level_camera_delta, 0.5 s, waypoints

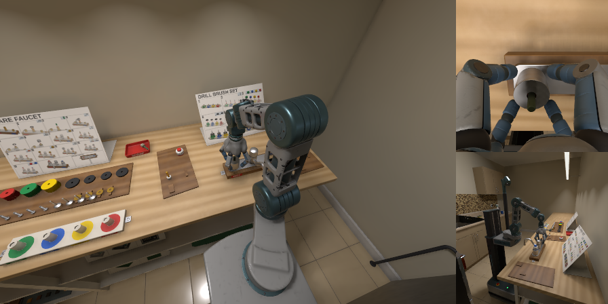R 32 603 499, 0 100 0, 88 0 -47, 66, tips 0 -43 158, 43 0 157, 0 43 157, -42 0 157. Base. Head -16 47. Camera 683, 0 73 68, 100 0 0

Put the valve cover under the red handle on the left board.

R500500500500499500485t500509500i493500500m500493500r507500500 B500500500 E501500
